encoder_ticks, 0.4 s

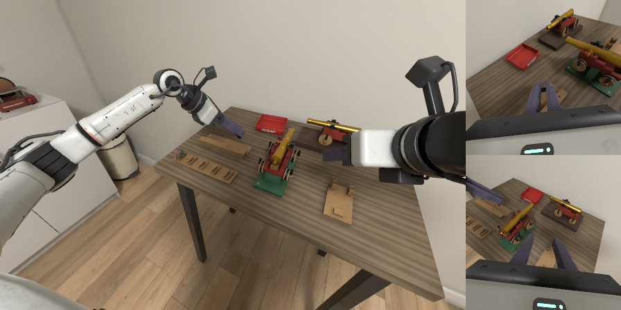R joints 123 39 -108 125 -114 61 77, 516 -70 140, 69 24 -68, 33 -94 0, 50. L joints 64 48 -48 86 -95 65 -19, 642 208 67, 51 -53 -68, -72 -69 0, 13. Torso joints 208. Base. Head 22 39. Camera 149 32 389, 72 29 -63, 37 -93 0
3444,2488,819,3467,750,2744,2929,50,2778,2597,1497,3026,968,2783,1832,13,208,0,0,2048,2298,2492

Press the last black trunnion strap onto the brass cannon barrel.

3444,2488,819,3467,750,2744,2929,50,2838,2516,1504,2925,1080,2895,1636,0,208,0,0,2048,2299,2492
